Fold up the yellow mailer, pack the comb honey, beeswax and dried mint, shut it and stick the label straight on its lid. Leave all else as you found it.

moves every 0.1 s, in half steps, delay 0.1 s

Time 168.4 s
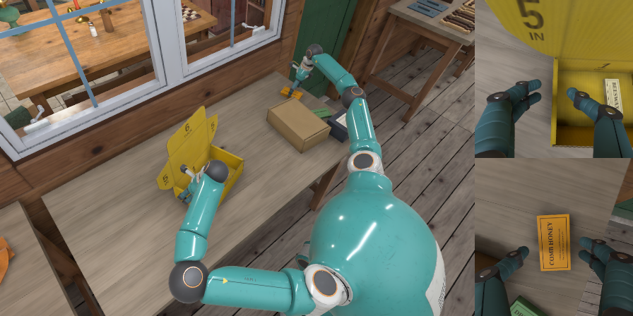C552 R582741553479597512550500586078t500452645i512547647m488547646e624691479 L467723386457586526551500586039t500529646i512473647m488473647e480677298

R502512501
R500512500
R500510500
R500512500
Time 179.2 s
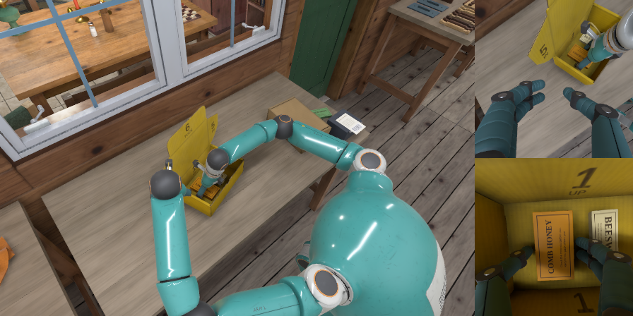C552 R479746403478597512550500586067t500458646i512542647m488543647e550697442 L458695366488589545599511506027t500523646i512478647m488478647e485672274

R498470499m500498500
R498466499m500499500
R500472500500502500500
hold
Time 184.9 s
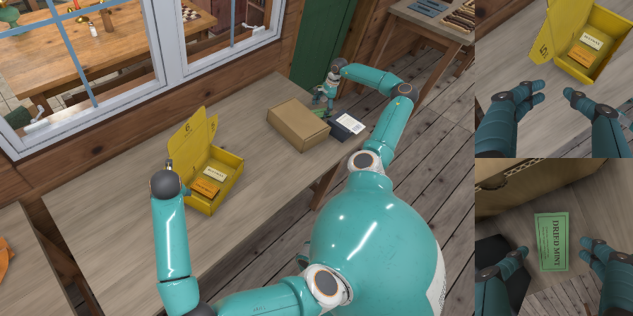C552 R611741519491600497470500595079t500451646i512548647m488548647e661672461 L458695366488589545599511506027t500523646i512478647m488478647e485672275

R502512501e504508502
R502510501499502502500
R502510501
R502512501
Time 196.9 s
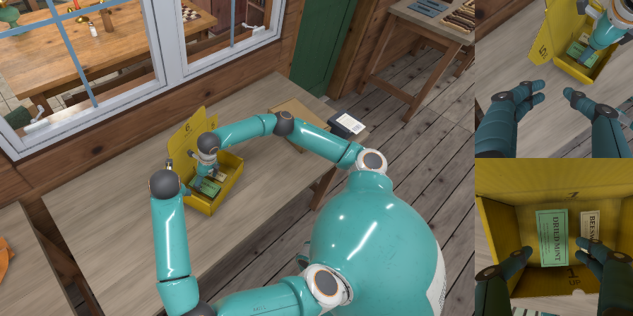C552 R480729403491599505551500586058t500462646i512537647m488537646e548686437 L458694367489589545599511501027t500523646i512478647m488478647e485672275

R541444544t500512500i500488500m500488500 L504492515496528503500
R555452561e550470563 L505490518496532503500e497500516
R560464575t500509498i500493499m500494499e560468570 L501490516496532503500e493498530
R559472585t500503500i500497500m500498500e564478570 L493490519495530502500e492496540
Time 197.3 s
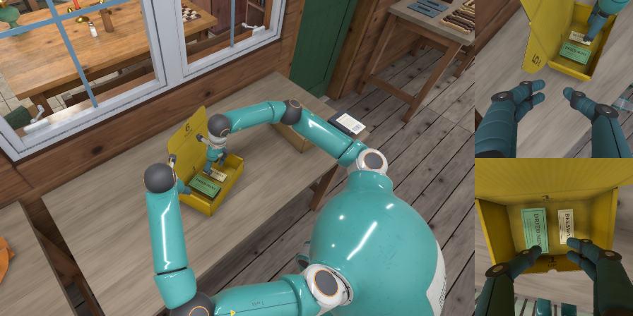C552 R490719415490599506551500586035t500474645i512526647m488526646e558680449 L459692370497590544597513479027t500523646i512478647m488478647e483672281

R555476590t500503499i500497499m500498499e567490565 L479490526495528502500
R551478588498498499500t500514496i500489497m500489497 L456488537496526503500
R545478579498494499500t500501500i500497500m500498500 L438488544497522501500
R530478558502484501500t500505499i500496500m500497500 L442490539497516501500
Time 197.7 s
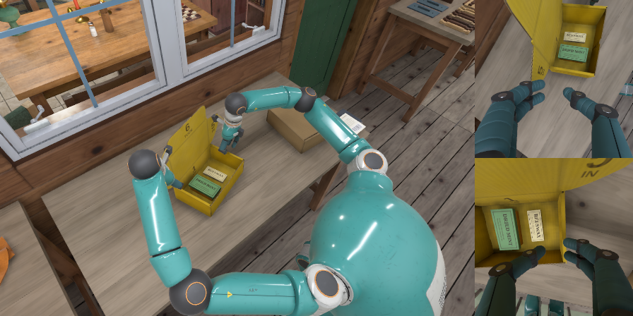C552 R502714434490599505549501587019t500483643i512519645m488520645e572678462 L451690378505591541591513460028t500523646i512478647m488478647e482671296

R516478536502474505500t500494503i500503502m500502502 L455492530498512504500
R508476521501468507500t500496502 L475496515
R506476516501466507500 L492500503
R504476515501466507500 L498500499500500500500
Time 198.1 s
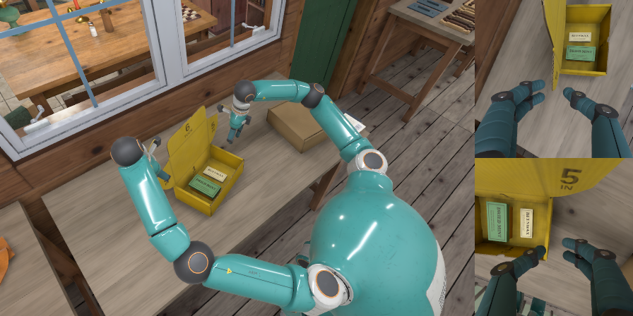C552 R504709440484599503529502596026t500478646i512521647m488522646e578678465 L445689382506591540588514455028t500523646i512478647m488478647e482669306

R504476515501466507500
R503476517501464507500 L500500500
R504476515503464508500
R504476515503464508500
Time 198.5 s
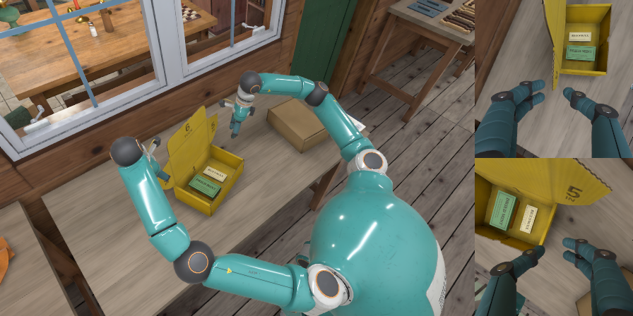C552 R505703443478598500502501600027t500477646i512521647m488522646e582677467 L445689382506591540588514454028t500523646i512478647m488478647e482669306

R506476516501466507500
R503476517501466507500
R503476517501466507500
R504476515501464507500
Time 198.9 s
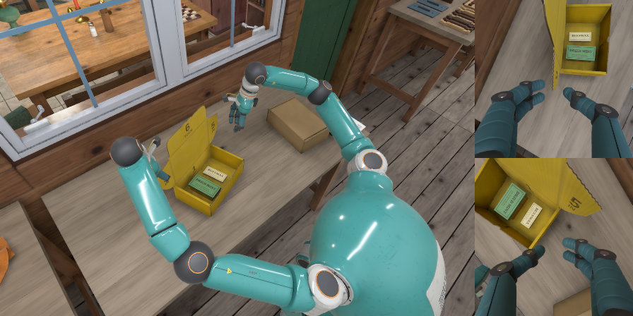C552 R506698447473596495477499597027t500477646i512521647m488522646e585677469 L445689382506591540588514454028t500523646i512478647m488478647e482669306

R504476515501464507500
R503478517501464507500
R500478518503466508500
R489482519503466508500
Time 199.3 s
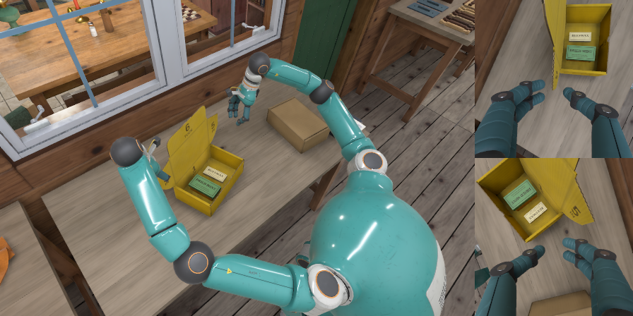C552 R506693450470595488452495587027t500477646i512521647m488522646e587677469 L445689382506591540588514454028t500523646i512478647m488478647e482670306

R475486521501464507500
R463490522501464507500
R456492523500464509500
R453494524502466510500
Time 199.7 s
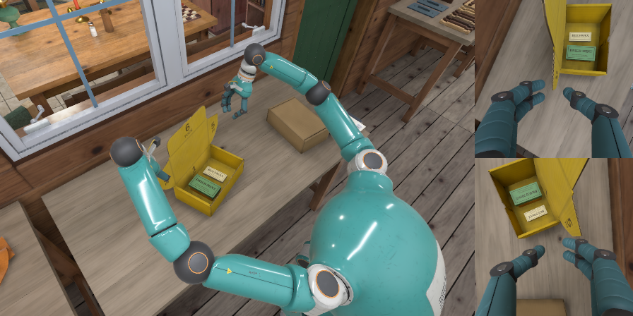C552 R499690455469593481431492571027t500477646i512521647m488522646e581677466 L445689382506591540588514455028t500523646i512478647m488478647e482669306

R456494523503466508500
R465496519502472505500
R474496514502480505500
hold
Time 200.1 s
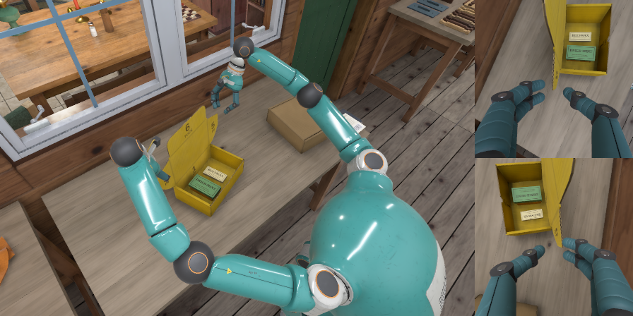C552 R491689459469592475418487556027t500477646i512521647m488522646e572675460 L445689382506591540588514454028t500523646i512478647m488478647e482669306

R496498503
hold
R500500500500498500500
hold
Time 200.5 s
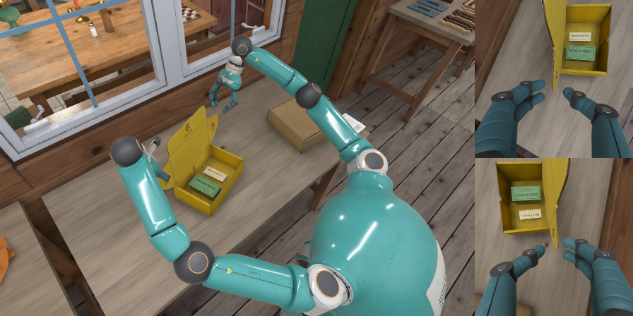C552 R491689459469592475417487554027t500477646i512521647m488522646e572674460 L445689382506591540588514454028t500523646i512478647m488478647e482669306

R500500500500500500500
R498502499 L500502500
R495512496 L500512504
R492524494 L501524512
R487538490 L503538517
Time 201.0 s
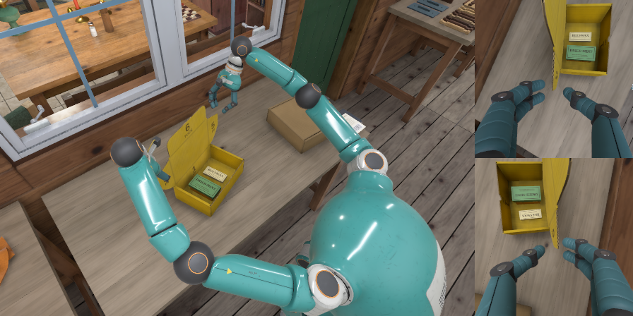C552 R490691459469592475417487554027t500477646i512521647m488522646e572676460 L445691382506591540588514455028t500523646i512478647m488478647e482671306

R484548488 L503546521
R485544489 L502544519
R489532490 L502532514
R495516496 L501516507
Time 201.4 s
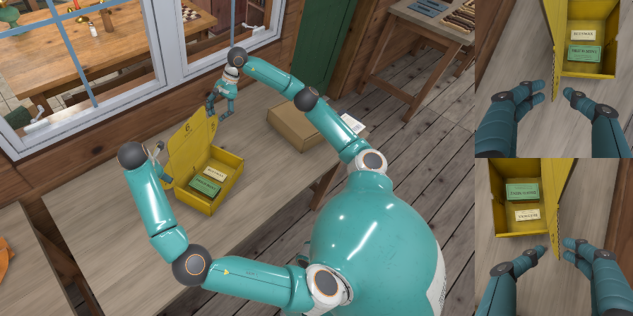C552 R487700457469592475417487554027t500477646i512521647m488522646e571681462 L446700386506591540588514455028t500523646i512478647m488478647e480675306

hold
hold
hold
Rt500506500i500495500m500495500 Lt500495500i500505500m500505500
hold
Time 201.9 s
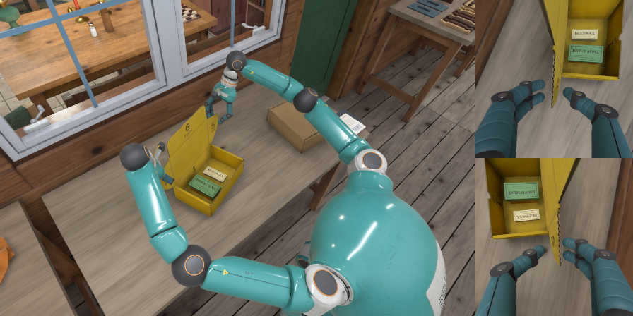C552 R487701456469592475417487554026t500478646i512521647m488521647e572681462 L446701387506591540588514455026t500522646i512479647m488479647e480675306

Rt500506500i500495500m500495500 Lt500495500i500505500m500505500
Rt500506500i500495500m500495500 Lt500495500i500505500m500505500
Rt500506500i500495500m500495500 Lt500495500i500505500m500505500
Rt500506500i500495500m500495500 Lt500495500i500505500m500505500
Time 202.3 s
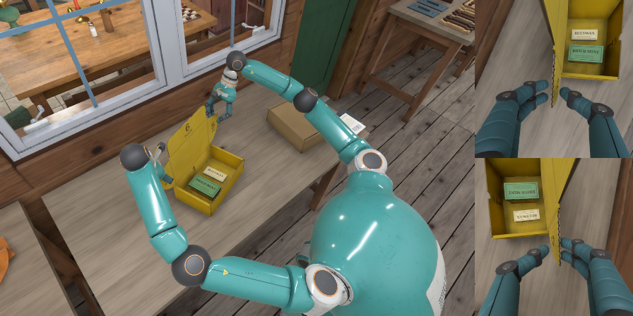C552 R487701456469592475417487554012t500486646i512515647m488515647e572681462 L446701387506591540588514455013t500516646i512485647m488485647e480675306

Rt500506500i500494500m500495500 Lt500495500i500505500m500505500
Rt500506500i500494500m500495500 Lt500495500i500505500m500505500
Rt500505500i500494500m500495500 Lt500495500i500505500m500505500
Ri500497500m500495500 Lt500495500i500505500m500505500
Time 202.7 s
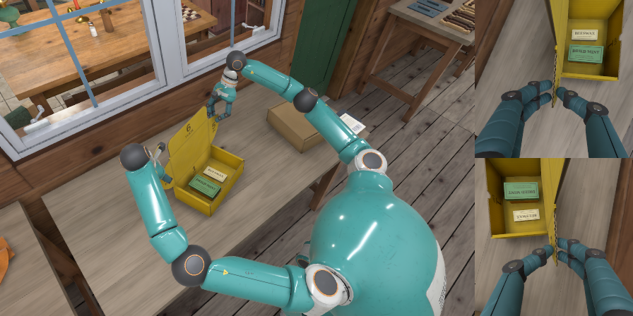C552 R487701456469592475417487554001t500492646i512510647m488510647e572681462 L446701387506591540588514455002t500510646i512491647m488491647e480675306

Rt500502499i500498499m500499500 Li500503500m500503500
Rt500507497i500494497m500496498 Lt500495497i500504498m500504498
Rt500512494i500490496m500492496 Lt500491495i500507496m500507496
Rt500514493i500489495m500490495 Lt500488493i500509495m500510495
Ri500489495 Lm500509496
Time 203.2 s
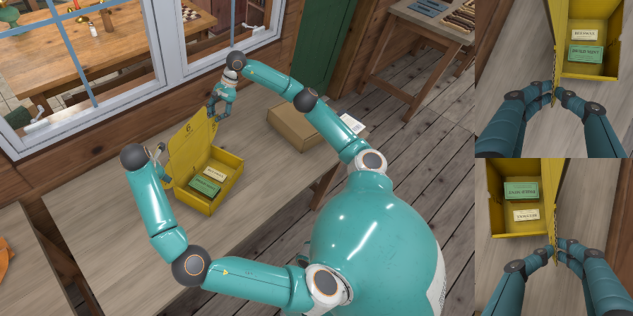C552 R487701456469592475417487554000t500493646i512508647m488508646e572681462 L446701387506591540588514455000t500508645i512493646m488493646e480675306

Ri500489495 Lt500488494i500509496m500509496
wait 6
R504500497500508500500 L505498498500492500500t500489495
R505500494498516499500t500511495i500490496m500492497 L508498497499484497500t500490496i500507497m500508497
R510500489499526497500i500491496 L512498497499476497500t500491496
R513500486497534496500t500510495m500492497e524498516 L517498497499468497500m500507497
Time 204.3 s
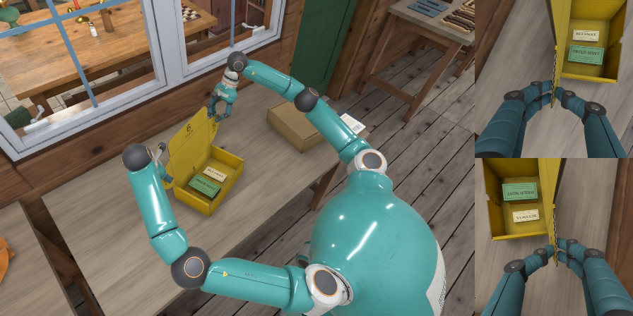C552 R488701456467592477422488561000t500493646i512508647m488509647e574682464 L447701386504592540592513462000t500508645i512493646m488492646e480675303

R514500484497536496500i500492497e526492515 L520498496500466496500i500506498
R512500484497536496500e519496511 L519498498500466496500e503488479
R510500483495536496500t500509496 L521498499500466496500t500492496i500505498m500509496
R510500483495536497500i500493497 L522498499501464494500t500492497
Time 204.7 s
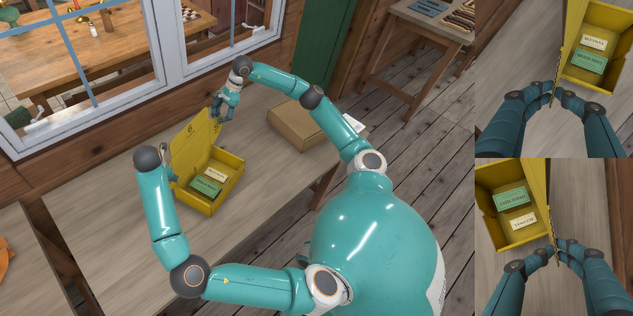C552 R491701453465592485441490580000t500494645i512508647m488510647e578681466 L450701385496592539598510486000t500508645i512494646m488491647e481673298

R511500481495536497500m500490496 L522500501502464492500
R508500477492536498500 L522500504502464492500
R507502477490536498500 L523500507502464490500
R507502477490536498500 L523500507503466488500
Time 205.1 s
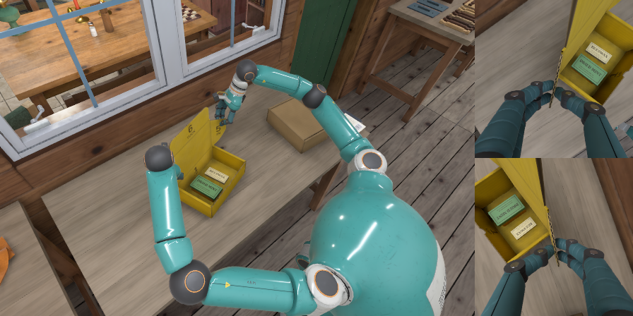C552 R493701450463592490464496593000t500494645i512508647m488510647e581680467 L454701384491592538599505513000t500508645i512493646m488491647e481672295

R507502477490536498500 L523502507503466488500
R507504477487536499500 L523502507504464491500
R504504478487534499500 L522502506504464491500
R504504478489534499500 L521504508507466490500
